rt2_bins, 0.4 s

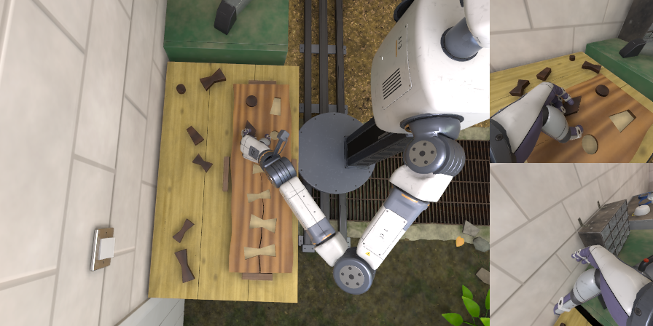R 534 -251 1281, 82 36 -45, 40 -92 1, 96, tips 15 -12 123, 21 106 124, 4 106 125, -13 107 122, -28 104 102. L 451 90 921, -19 -58 -79, -97 25 6, 31, tips 15 -15 124, 18 -77 125, 7 -44 74, -10 -40 66, -21 -39 59. Base. Camera 492 375 1974, 0 -17 -98, -100 -3 1

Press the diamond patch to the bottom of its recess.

0 128 128 128 128 128 128 0 128 128 128 128 128 128 128 128 128 128 128 128 128 128 128 129 128 124 128 128 128 172 128 128 128 128 127 129 128 128 128 128 128 128 128 128 128 128 128 128
